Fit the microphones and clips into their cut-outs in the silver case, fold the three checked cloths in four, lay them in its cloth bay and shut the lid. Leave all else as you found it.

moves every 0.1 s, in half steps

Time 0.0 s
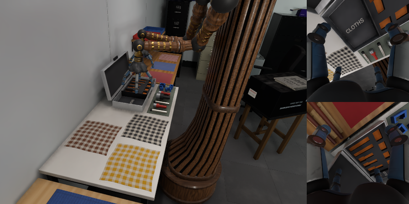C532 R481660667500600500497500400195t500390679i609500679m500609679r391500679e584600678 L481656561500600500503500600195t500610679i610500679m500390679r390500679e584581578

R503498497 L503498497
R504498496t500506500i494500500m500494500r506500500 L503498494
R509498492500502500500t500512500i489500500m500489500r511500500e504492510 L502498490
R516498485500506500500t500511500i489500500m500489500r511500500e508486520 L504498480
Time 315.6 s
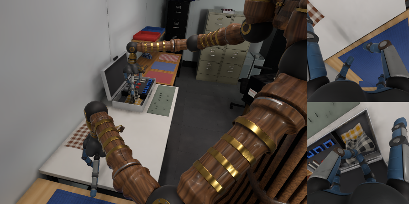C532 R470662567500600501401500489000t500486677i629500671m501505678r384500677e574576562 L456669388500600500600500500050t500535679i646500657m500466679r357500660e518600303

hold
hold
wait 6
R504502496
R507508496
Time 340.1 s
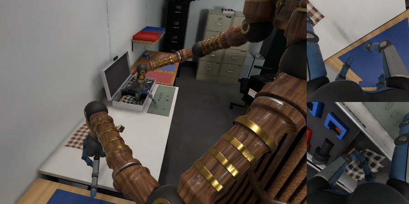C532 R481694577491597523472519406000t500492682i643500661m500512683r354500657e585585561 L456669388500600500600500500050t500535679i646500657m500466679r357500660e518600303

Rt500518491i500500499m500477486r506500505
Rt500526485i496500503m500467476r508500506
Rt500528484i493500505m500464474r508500506
Ri494500505r508500506
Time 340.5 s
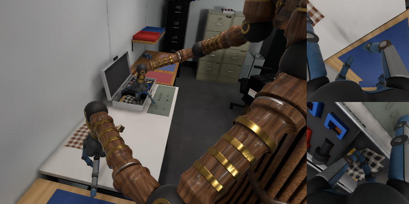C532 R481694577491597523472519406000t500495682i633500668m500513682r362500663e585585561 L456669388500600500600500500050t500535679i646500657m500466679r357500660e518600303

Ri496500503r508500506
Rr508500505
Ri498500501r508500505
Rr508500505
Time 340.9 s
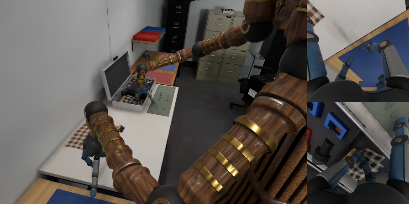C532 R481694577491597523472519406000t500495681i630500670m500513682r372500670e585585561 L456669388500600500600500500050t500535679i646500657m500466679r357500660e518600303

Rr508500505
Ri496500502r508500504
Ri495500503r509500504
Ri494500503r507500503
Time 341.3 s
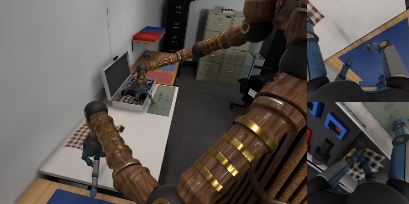C532 R481694577491597523472519406000t500495681i626500673m500513682r382500675e585585561 L456669388500600500600500500050t500535679i646500657m500466679r357500660e518600303

Ri495500503
Ri496500502
Ri496500502r501500501
R500494497
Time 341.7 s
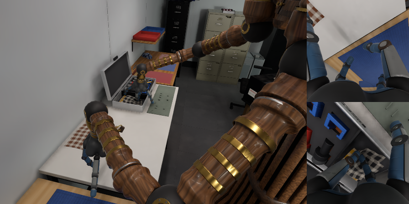C532 R481694577491597523472519406000t500495681i620500675m500513682r384500677e585585561 L456669388500600500600500500050t500535679i646500657m500466679r357500660e518600303

R500490497e483490502
R499482496i498500501e487488504
R497474494i498500501
R497466494500502500500
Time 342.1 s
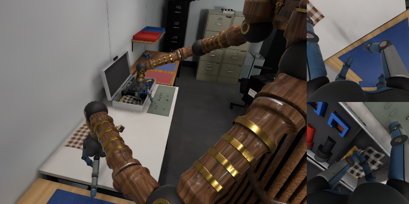C532 R481690576491597523472519406000t500495681i618500676m500513682r385500677e585583562 L456669388500600500600500500050t500535679i646500657m500466679r357500660e518600303

R495458491499504499500
R492456491494510497500i499500500
R489456491490520498500
R486454491485526498500i499500500
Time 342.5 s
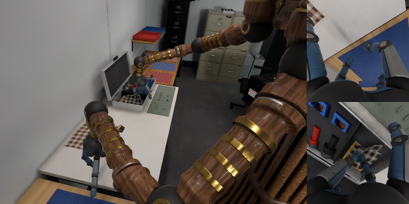C532 R479681574494598518462515409000t500495681i617500677m501513682r385500677e583580563 L456669388500600500600500500050t500535679i646500657m500466679r357500660e518600303

R488456492485528498500i498500500
R488456492486528497500
R488456490485528498500e468486495
R489460491485526498500e470486495
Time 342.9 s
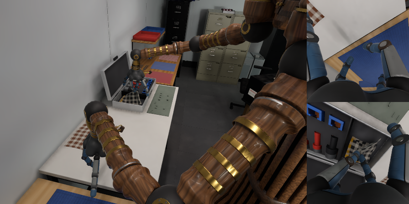C532 R475672573499600507443505418000t500495681i615500677m501513682r385500677e579578563 L456669388500600500600500500050t500535679i646500657m500466679r357500660e518600303

R490466493487522498500e472490493
R492472494490518498500
R495480494493512498500
R499488496497508500500m499462474
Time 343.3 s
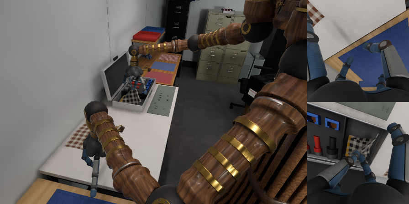C532 R474667572500600500434501425000t500495681i615500677m501513682r385500677e576576563 L456669388500600500600500500050t500535679i646500657m500466679r357500660e518600303

hold
R501496499500500500500
hold
hold
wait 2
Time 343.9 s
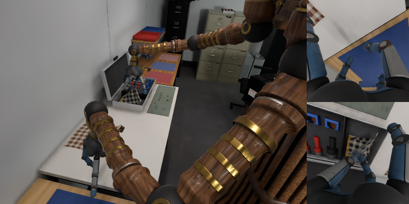C532 R473667572500600500433500426000t500495681i615500677m501513682r385500677e576576563 L456669388500600500600500500050t500535679i646500657m500466679r357500660e518600303

R500488497
R497478497
R494466497500502500500
R492456497500506500500
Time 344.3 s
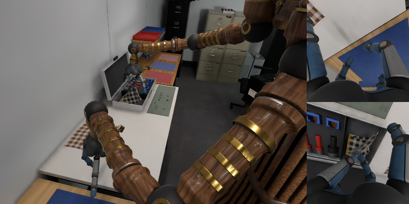C532 R472663572500600500433500426000t500495681i615500677m501513682r385500677e575574563 L456669388500600500600500500050t500535679i646500657m500466679r357500660e518600303

R487444498500512500500
R485436498500518500500e477470502
R486432497500520500500e476466503
R487432495500520500500e480468502
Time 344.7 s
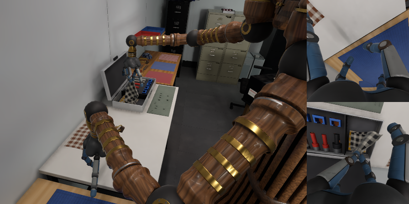C532 R469650572500600500424500435000t500495681i615500677m501513682r385500677e573568565 L456669388500600500600500500050t500535679i646500657m500466679r357500660e518600303

R493430496500522500500
R497428494500522500500
R503430494500520500500
R504430493500520500500
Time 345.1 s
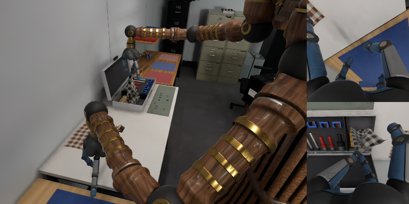C532 R468635571500600501415500448000t500495681i615500677m501513682r385500677e573562566 L456669388500600500600500500050t500535679i646500657m500466679r357500660e518600303

R507432490499522499500e493470504
R508434485499522499500e496470504
R514448468500520500500e498482504
R522464450500520500500e507494504
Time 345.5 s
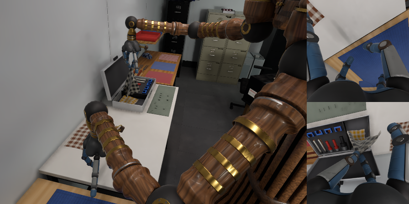C532 R469622567500600501407500463000t500495681i615500677m501513682r385500677e575557569 L456669388500600500600500500050t500535679i646500657m500466679r357500660e518600303

R526480440499522499500
R528492436499522499500
R526498434499520499500
R526500434500520500500
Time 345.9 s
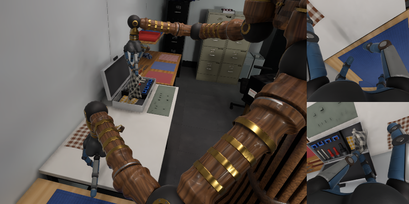C532 R475619554500600501402500479000t500495681i615500677m502513682r385500677e578560569 L456669388500600500600500500050t500535679i646500657m500466679r357500660e518600303

R526500434500520500500
R528498433499520499500e502516496
R528498433497522500500e499514496
R528498433497522500500e497498500
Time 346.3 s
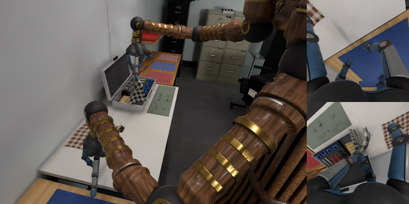C532 R480619542500600501400500493000t500495681i615500677m502513682r385500677e580564569 L456669388500600500600500500050t500535679i646500657m500466679r357500660e518600303

R526498434499520499500e496480504
R528498436499520499500e492490500
R528500436499520499500e492510494
R526500434499520499500e489516491
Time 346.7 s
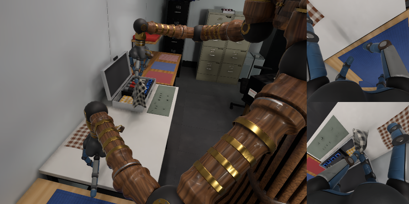C532 R486619526500600501401500511000t500495681i615500677m502513682r385500677e580562569 L456669388500600500600500500050t500535679i646500657m500466679r357500660e518600303

R526498434497516500500e486502494
R528498436499510499500e484478501
R525498444500506500500e483476499
R520498454e485494495
